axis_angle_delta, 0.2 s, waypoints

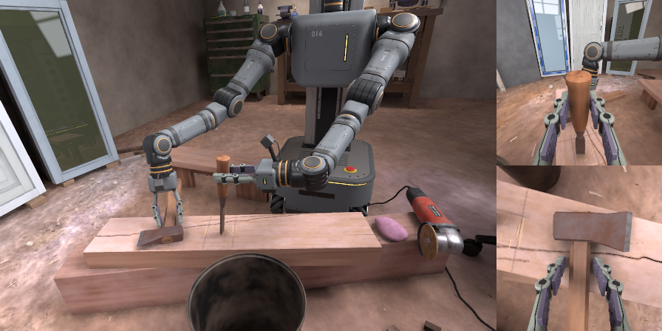R 624 -397 251, 23 14 -96, 52 -86 0, 48. L 610 -203 424, 8 -99 -9, -100 -8 1, 31. Camera 1164 88 741, -84 -33 -43, -34 94 -5

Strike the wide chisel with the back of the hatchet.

right position: 0.2 0.1 0.0; rotation: -0.97 0.12 -0.21 0.2
left position: -0.1 0.0 -0.1; rotation: -0.40 0.91 -0.12 0.4; gripper: 0.0
